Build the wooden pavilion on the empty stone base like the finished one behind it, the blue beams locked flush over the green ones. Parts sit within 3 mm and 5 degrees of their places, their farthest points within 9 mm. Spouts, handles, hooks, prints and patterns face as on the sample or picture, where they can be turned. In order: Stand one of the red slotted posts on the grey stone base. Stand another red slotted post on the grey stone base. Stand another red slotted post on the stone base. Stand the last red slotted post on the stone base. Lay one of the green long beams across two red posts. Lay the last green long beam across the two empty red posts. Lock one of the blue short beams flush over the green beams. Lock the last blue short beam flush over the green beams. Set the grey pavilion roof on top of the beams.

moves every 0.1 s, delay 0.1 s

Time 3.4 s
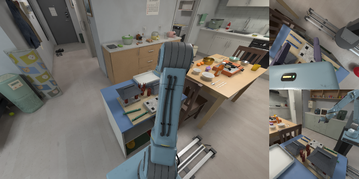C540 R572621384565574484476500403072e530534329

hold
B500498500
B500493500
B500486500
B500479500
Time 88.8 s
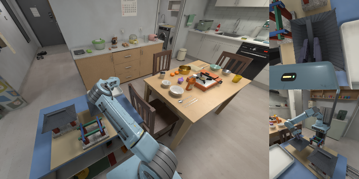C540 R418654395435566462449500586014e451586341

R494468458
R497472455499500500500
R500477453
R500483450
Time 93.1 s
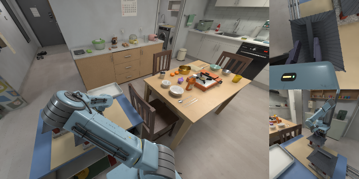C540 R415653340435565461449501586044e439565300

hold
R500499501
R500495503
R501490505
R507485504
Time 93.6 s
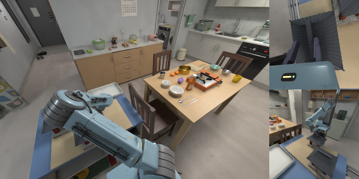C540 R415651341435565461449501586044e440565300

R514480502
R522476501
R525475500
R524478499
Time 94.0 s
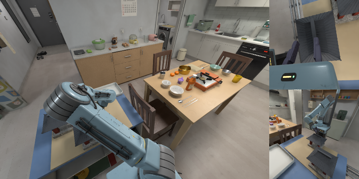C540 R422642342435565461450501586044e446557301

R520482499
R515487500
R509491500
R504496500
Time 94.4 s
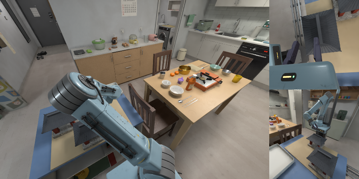C540 R430635342435565461449500586044e454549301

hold
hold
hold
hold
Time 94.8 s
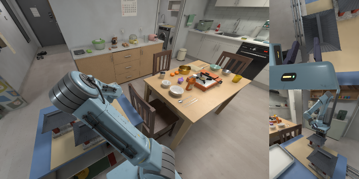C540 R431634342435565461449501586044e455548301

hold
hold
hold
hold
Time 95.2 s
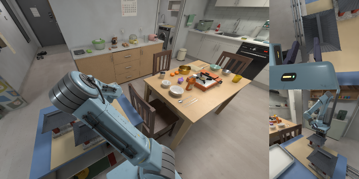C540 R431634342435565461449501586044e455548301

done
